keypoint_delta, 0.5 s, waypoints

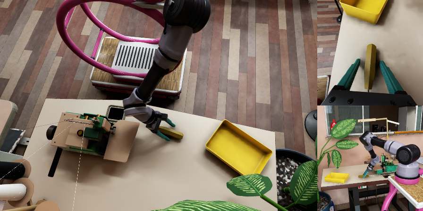R -6 944 251, 54 81 -21, -36 0 -93, 60. Camera 964, -6 92 38, 100 6 0

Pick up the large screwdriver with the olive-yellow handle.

R501501500486500463514500538
